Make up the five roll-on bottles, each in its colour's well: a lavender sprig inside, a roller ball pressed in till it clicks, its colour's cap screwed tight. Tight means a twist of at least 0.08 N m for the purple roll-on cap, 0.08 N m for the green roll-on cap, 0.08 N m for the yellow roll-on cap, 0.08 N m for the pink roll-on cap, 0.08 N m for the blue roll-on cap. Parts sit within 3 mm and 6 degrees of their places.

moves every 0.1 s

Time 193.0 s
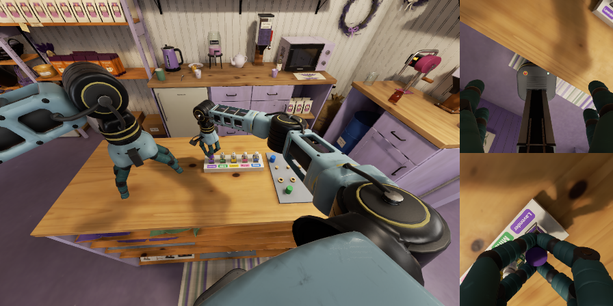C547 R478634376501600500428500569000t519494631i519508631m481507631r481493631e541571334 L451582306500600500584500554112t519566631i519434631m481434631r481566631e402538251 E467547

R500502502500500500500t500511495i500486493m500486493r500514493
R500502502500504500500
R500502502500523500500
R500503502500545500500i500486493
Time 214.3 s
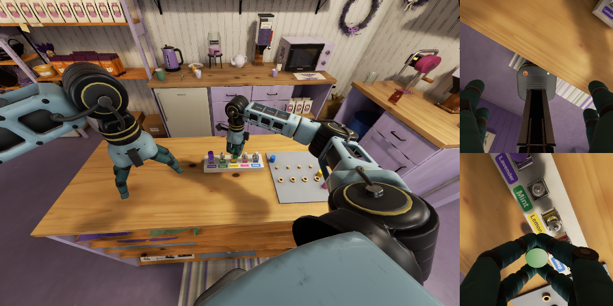C547 R505625370501600499539501592000t519495631i519506631m481506630r481495630e569575330 L451582306500600500584500554112t519566631i519434631m481434631r481566631e402538251 E467547

R455497525501474501500
R466501520501475501500
R480503513501482501500
R490503508
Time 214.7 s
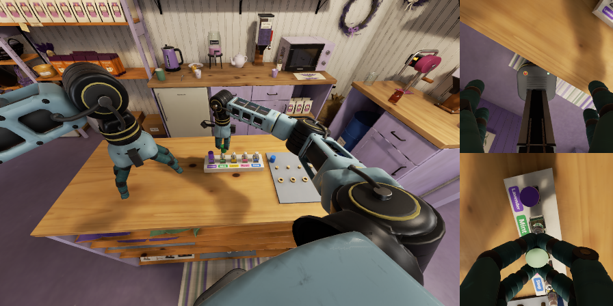C547 R493624376500600499514501599000t519495631i519506631m481506630r481495630e556574333 L451582306500600500584500554112t519566631i519434631m481434631r481566631e402538251 E467547

hold
hold
hold
hold
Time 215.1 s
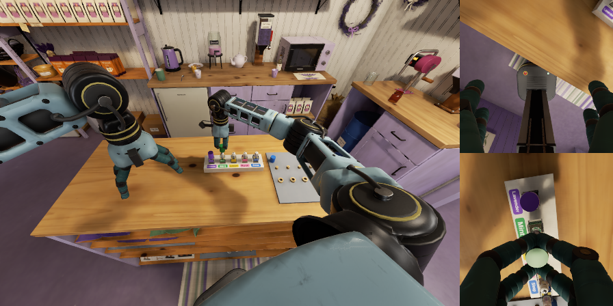C547 R492624377500600500510500599000t519495631i519506631m481506630r481495630e554574334 L451582306500600500584500554112t519566631i519434631m481434631r481566631e402538251 E467547

R500502502500486500500
R501502502500472500500
R501502502500460500500
R500503502500457500500
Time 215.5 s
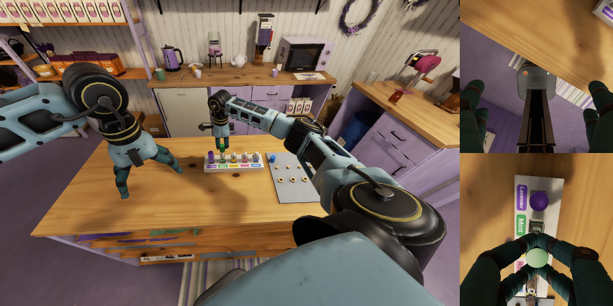C547 R492624377500600500482500598000t519495631i519506631m481506630r481495630e555574334 L451582306500600500584500554112t519566631i519434631m481434631r481566631e402538251 E467547

R500505502500461500500
R500508502500468500500
R501511501499474500500
R501514501499477500500
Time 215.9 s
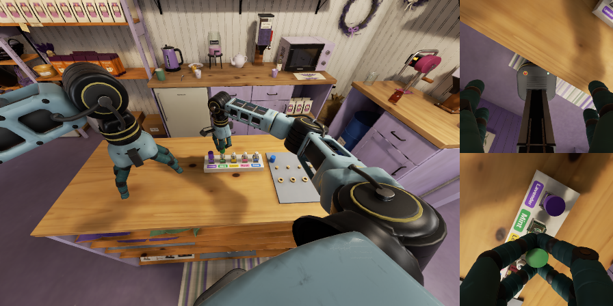C547 R492626377500600500452500588000t519495631i519506631m481506630r481495630e555573334 L451582306500600500584500554112t519566631i519434631m481434631r481566631e402538251 E467547

R500516501500478500500
R500516502500479500500
R500516502500482500500
R500516502500485500500
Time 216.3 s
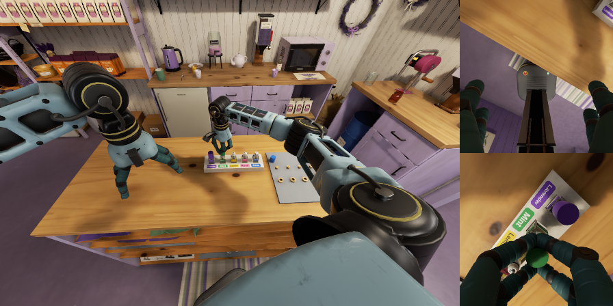C547 R492631377500600500431500573000t519495631i519506631m481506630r481495630e554574334 L451582306500600500584500554112t519566631i519434631m481434631r481566631e402538251 E467547

R500515501500490500500
R500513501
R500510502
hold
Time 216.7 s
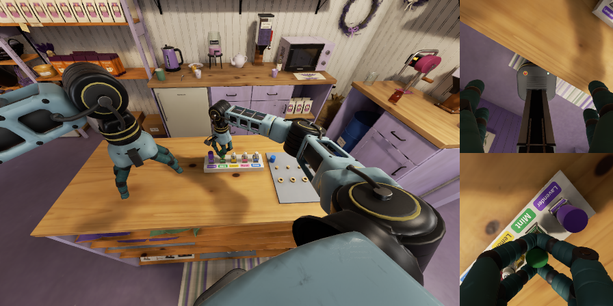C547 R492634377500600500427500568000t519495631i519506631m481506630r481495630e554575333 L451582306500600500584500554112t519566631i519434631m481434631r481566631e402538251 E467547

R500504502t500509496i500485493m500488495r500512494
Rt500510495i500484492m500487494r500514493
Rt500511495i500483491m500486493r500515493
hold
R500503502500504500500t499512494i500481490m500484492r500516491
R500503502500523500500i500480489m500483491r500517490
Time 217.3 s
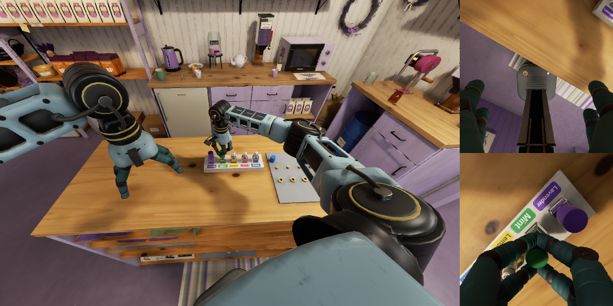C547 R492634377500600500427500568000t519495631i519506631m481506630r481495630e554575334 L451582306500600500584500554112t519566631i519434631m481434631r481566631e402538251 E467547

R500504502500546500500t500513493
R500504502500564500500t500511494
R501503502500573500500
R501503501500576501500
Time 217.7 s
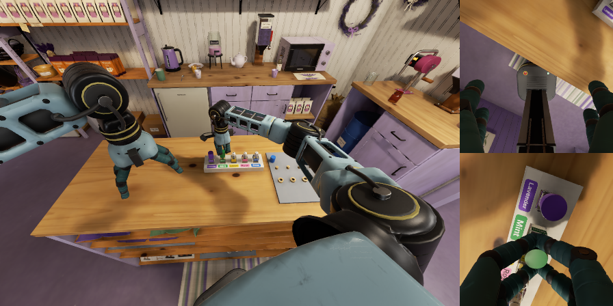C547 R492634377500600500474500597000t519497630i519504630m481506630r481496630e554576333 L451582306500600500584500554112t519566631i519434631m481434631r481566631e402538251 E467547

R501503502500577501500
R500503502500578501500e499509497
R500503502499578500500
R500503501499578500500
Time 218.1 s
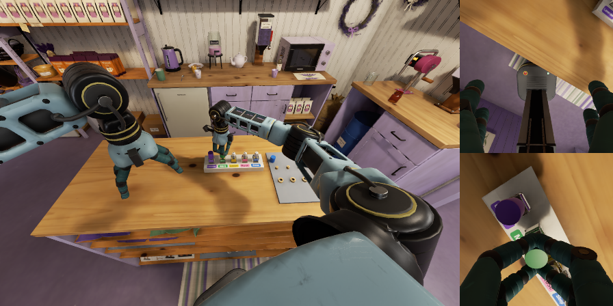C547 R492634377500600500554500584000t519497630i519504630m481506630r481496630e553579332 L451582306500600500584500554112t519566631i519434631m481434631r481566631e402538251 E467547

R500503502499578500500
R500503502500577500500
R501503502500577500500
R501503501500577500500
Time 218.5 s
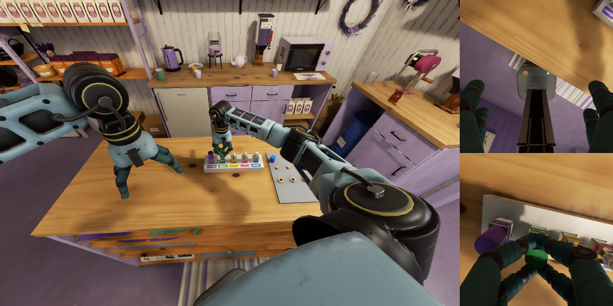C547 R492634377500600500599500517000t519497630i519504630m481506630r481496630e553581332 L451582306500600500584500554112t519566631i519434631m481434631r481566631e402538251 E467547

R500503502500578500500
R500503502500578500500
R500503502500578500500
R500503502500577500500e496510496
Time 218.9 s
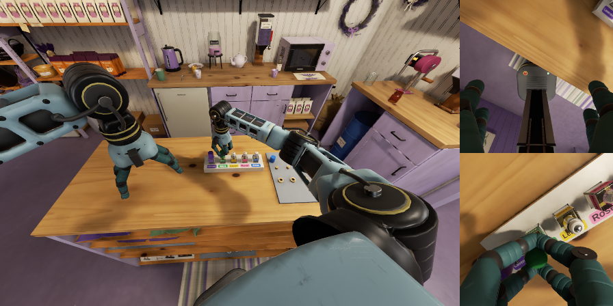C547 R492634377500600500578500438000t519497630i519504630m481506630r481496630e553583331 L451582306500600500584500554112t519566631i519434631m481434631r481566631e402538251 E467547

R500503502500577500500
R500503502499577500500
R501503502499578500500
R500503502499578500500
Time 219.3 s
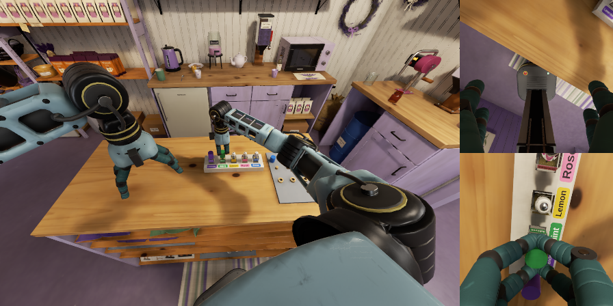C547 R492635377500600500507500400000t519497630i519503630m481504629r481498629e551586329 L451582306500600500584500554112t519566631i519434631m481434631r481566631e402538251 E467547

R500503502500577500500r500515492
R500503502500577500500
R500503501500577500500e493512494
R500503502500578500500
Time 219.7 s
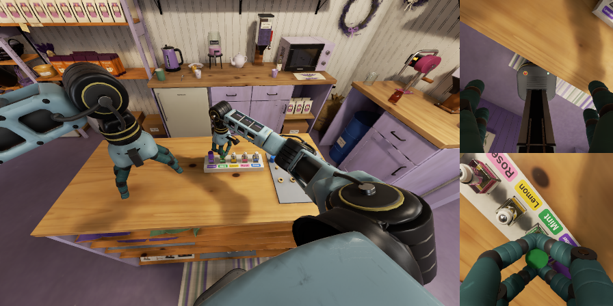C547 R492635377500600500431500428000t519497630i519504630m481504629r481498629e550588328 L451582306500600500584500554112t519566631i519434631m481434631r481566631e402538251 E467547

R501503502499578500500
R500504502500578500500
R501505502500574500500i500483491
R500506502500557500500t499506497i500489494m500491495r500509495
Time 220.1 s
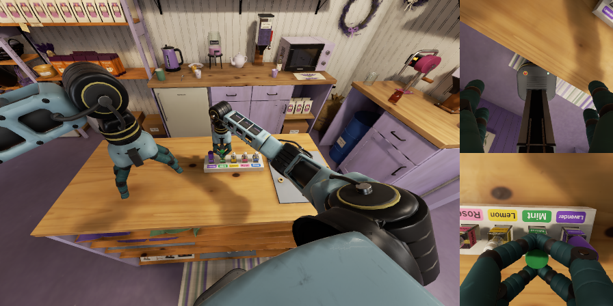C547 R492635377500600500400500503000t519497630i519504630m481504629r481498629e547592326 L451582306500600500584500554112t519566631i519434631m481434631r481566631e402538251 E467547

R501507502500537500500t499496500i500501499m500501500r500497500
Rt500489501i500510500m500509501r500489501
Rt500489502i500512502m500510502r500487503
Rt500490502i500513503m500511502r500486503
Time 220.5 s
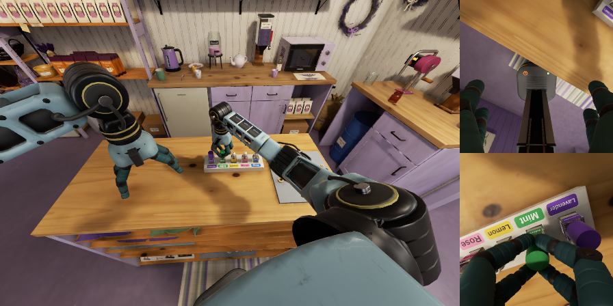C547 R492636377500600500406500534004t519488631i519509630m481510630r481491630e546593325 L451582306500600500584500554112t519566631i519434631m481434631r481566631e402538252 E467547

Rt500497500i500510502m500508501
Ri500503501m500502501r500498500
Ri500499500m500499500
hold
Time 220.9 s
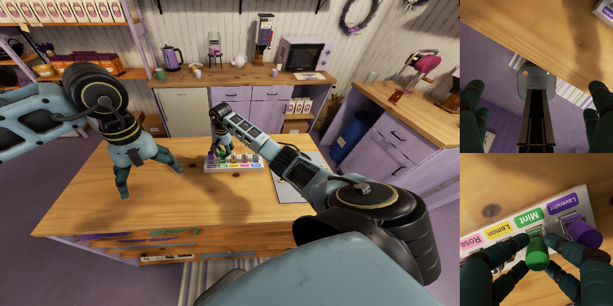C547 R492636377500600500406500534015t519485631i519516632m481516631r481484631e546593325 L451582306500600500584500554112t519566631i519434631m481434631r481566631e402538251 E467547

hold
Rr500501500
R500502502500488500500
R500501502500466500500
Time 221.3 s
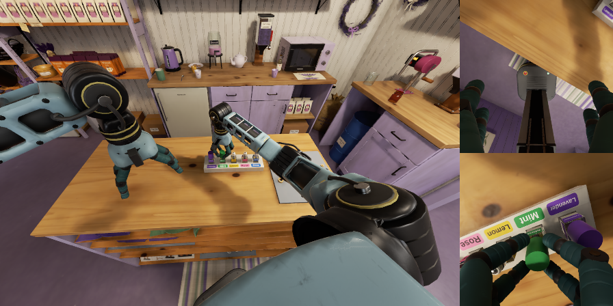C547 R492636377500600500405500532013t519485631i519515631m481515631r481485631e546593325 L451582306500600500584500554112t519566631i519434631m481434631r481566631e402538251 E467547

R500500502500445500500
R500499502499431500500e506492505
R500499502499425500500
R500499502499423500500
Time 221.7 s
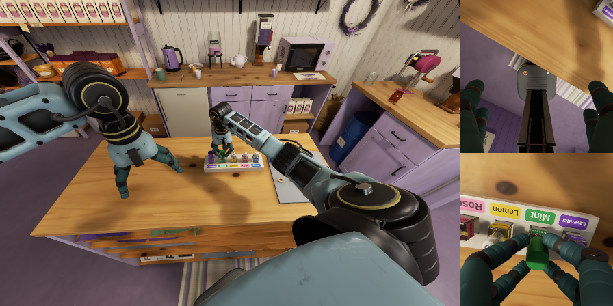C547 R492635377500600500405500469013t519485631i519515631m481515631r481485631e548591327 L451582306500600500584500554112t519566631i519434631m481434631r481566631e402538251 E467547

R500499502500423500500
R500499501500423500500
R500499501500423500500
R500499501500423500500
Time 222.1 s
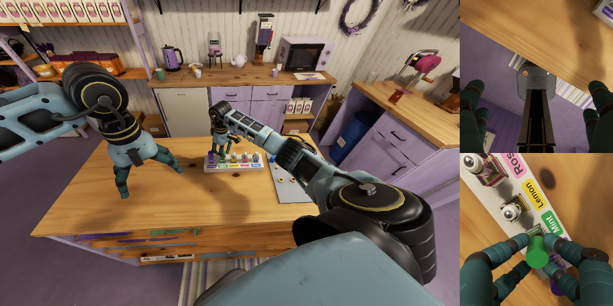C547 R492634377500600500459500409013t519485631i519515631m481515631r481485631e550587329 L451582306500600500584500554112t519566631i519434631m481434631r481566631e402538251 E467547

R500499502500423500500
R501500502500423500500
R500501502500422500500
R500502502500422500500
